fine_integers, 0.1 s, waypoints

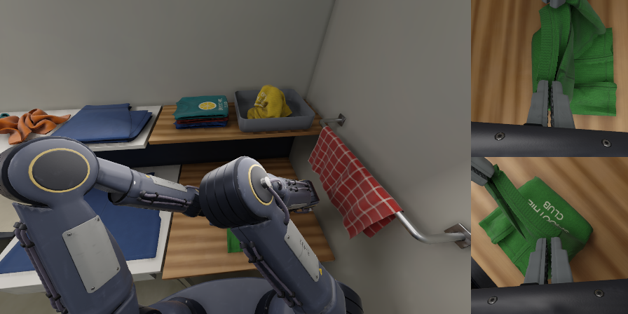R 385 -147 933, 28 37 -89, 79 -61 0, 4. L 387 -27 933, 23 -55 -80, -95 5 -31, 3. Base. Head -5 43. Camera 55 -7 1553, 72 -6 -69, -8 -100 0
38523,-14749,93310,-25674,-12562,-6314,378,38742,-2711,93350,18408,-21229,8830,303,0,0,0,-816,7582

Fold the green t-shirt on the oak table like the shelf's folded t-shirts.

40543,-14958,94653,-25835,-12529,-6168,229,40820,-2898,94640,16808,-22097,9479,185,-1,-8,-1,-798,7585
